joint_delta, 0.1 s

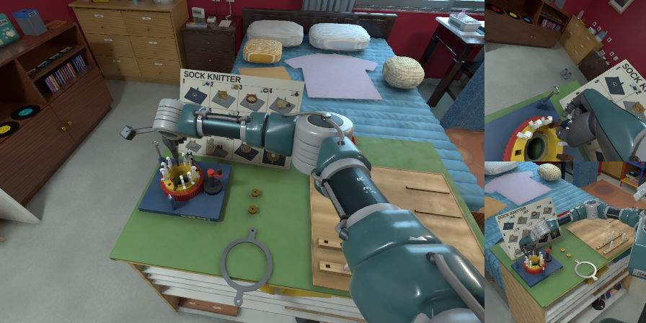R joints 77 21 -87 74 46 -64 61, 693 -12 130, 0 1 -100, 100 1 0, 10, tips 15 29 124, 15 65 126, 6 43 74, -10 40 66, -22 39 59. Torso joints 711. Base. Head -20 47. Camera 130 -30 652, 64 -23 -73, -34 -94 0

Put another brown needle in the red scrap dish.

R482493495486481516506500t500500500i500500500m500500500r500500500l500500500 B500500500
